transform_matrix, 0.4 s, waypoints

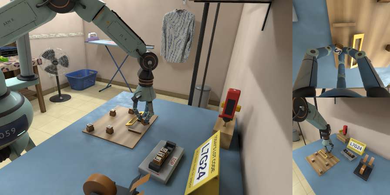R 501 299 52, 0 -3 -100, -85 53 -1, 13, tips 0 -26 147, 8 5 147, -7 5 147. Base. Camera 769 -322 442, -35 85 -40, 91 41 5
matrix: -0.529 -0.848 -0.004 0.501 -0.848 0.529 -0.027 0.299 0.025 -0.011 -1.000 0.052; gripper: 0.013; thumb: 0.000 -0.026 0.147; index: 0.008 0.005 0.147; middle: -0.007 0.005 0.147
base: 0.000 0.000 0.000

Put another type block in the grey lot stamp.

matrix: -0.437 -0.899 -0.008 0.535 -0.899 0.437 -0.026 0.268 0.027 -0.004 -1.000 0.095; gripper: 0.000; thumb: 0.000 -0.014 0.142; index: 0.004 -0.002 0.144; middle: -0.003 -0.004 0.142
